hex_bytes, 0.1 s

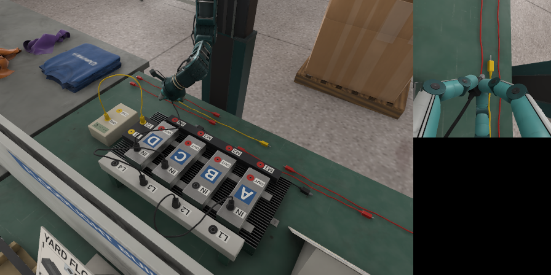R -130 676 849, -21 78 58, 85 -15 50, 6, tips 0 -16 151, 3 1 150, -13 7 151. Base. Camera 769, 2 74 67, 100 -3 0

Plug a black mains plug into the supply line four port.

81282D75A7AD6A9909FFF80081A7ED7E07F37E68207ED7E0800800800
